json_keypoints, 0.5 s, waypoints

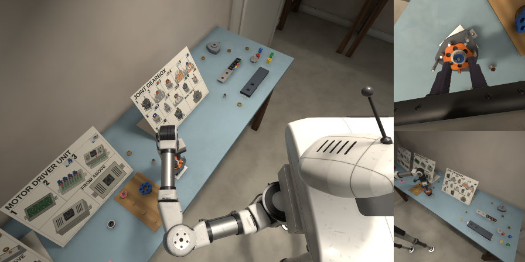R 623 -243 966, -1 -1 -100, 90 44 -1, 31. Base. Camera 513 232 1968, 1 -53 -85, -100 0 -1
{"arm": {"points": [624.6, -241.4, 1086.1, 600.6, -253.9, 966.5, 646.3, -231.8, 965.8]}, "base": [0.0, 0.0, 0.000]}

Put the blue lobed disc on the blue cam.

{"arm": {"points": [669.9, -224.3, 1126.9, 630.8, -245.6, 1008.5, 695.6, -199.1, 1005.6]}}
